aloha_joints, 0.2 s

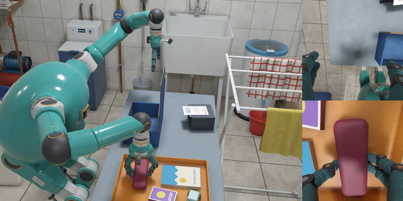R joints 124 95 -86 117 103 -84 -136, 468 -309 26, 0 1 -100, -100 -6 0, 48, tips 0 -32 145, 12 33 146, -12 33 146. L joints 148 84 -78 101 -60 111 -35, 457 257 235, 0 0 -100, 0 -100 0, 126, tips 0 75 145, 12 -74 147, -12 -74 147. Torso joints 304. Base. Camera 597 -1229 902, -9 85 -51, 99 11 2
[2.577, 1.470, -1.368, 1.768, -1.056, 1.932, -0.615, 1.00, 0.000, 0.075, 0.145, 0.012, -0.074, 0.147, -0.012, -0.074, 0.147, 2.156, 1.655, -1.505, 2.035, 1.796, -1.461, -2.366, 0.38, 0.000, -0.032, 0.145, 0.012, 0.033, 0.146, -0.012, 0.033, 0.146, 0.304, 0.000, 0.000, 0.000]

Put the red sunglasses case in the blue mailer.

[2.577, 1.470, -1.368, 1.769, -1.056, 1.932, -0.615, 1.00, 0.000, 0.075, 0.145, 0.012, -0.074, 0.147, -0.012, -0.074, 0.147, 2.195, 1.658, -1.466, 2.018, 1.837, -1.529, -2.369, 0.26, 0.000, 0.002, 0.132, 0.012, 0.004, 0.137, -0.012, 0.004, 0.137, 0.304, 0.000, 0.000, 0.000]
